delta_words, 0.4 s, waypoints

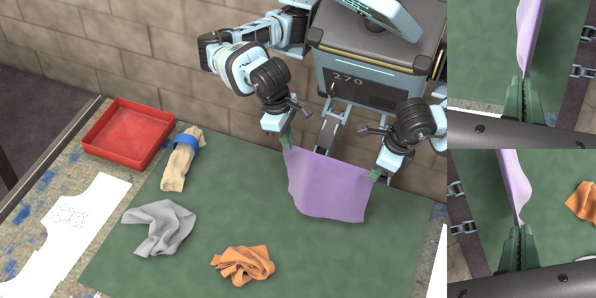R 124 1026 905, 23 97 -11, -45 1 -89, 2. L 322 1028 809, -21 97 11, 44 -1 90, 2. Base. Camera 2158, -3 75 66, 100 3 0

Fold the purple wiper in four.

R up 1 away 1 close 2 L up 1 away 1 tipaway 0 close 2 B501433500
